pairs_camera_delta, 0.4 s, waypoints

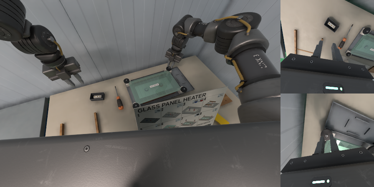R 236 -220 739, -1 49 87, 80 53 -29, 19. L -306 -51 453, 0 50 87, 90 -38 22, 30. Base. Camera 1454, 0 -49 -87

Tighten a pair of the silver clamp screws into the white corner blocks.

R: position x=+10 y=+16 z=-13 rotation rx=+0.0 ry=-11.9 rz=-22.0 | L: position x=+47 y=-15 z=+51 rotation rx=+0.3 ry=-16.2 rz=-28.5 grip=-10 | base forward=+0 left=+0 turn_left=+0.0
